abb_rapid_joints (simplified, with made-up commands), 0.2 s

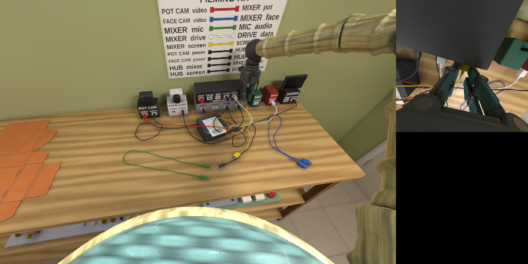R joints 118 28 44 81 -56 -70 23, 860 -216 120, -9 -2 -100, 21 -98 0, 20. Torso joints 689. Base. Head 3 48. Camera 130 4 635, 67 3 -75, 5 -100 0
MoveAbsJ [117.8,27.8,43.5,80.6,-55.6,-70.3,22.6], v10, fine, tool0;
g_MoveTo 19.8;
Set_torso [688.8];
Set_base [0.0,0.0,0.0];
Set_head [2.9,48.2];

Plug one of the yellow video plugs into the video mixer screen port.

MoveAbsJ [117.8,27.8,43.6,80.6,-55.6,-70.3,22.6], v10, fine, tool0;
g_MoveTo 0.0;
Set_base [-0.2,0.0,-0.1];
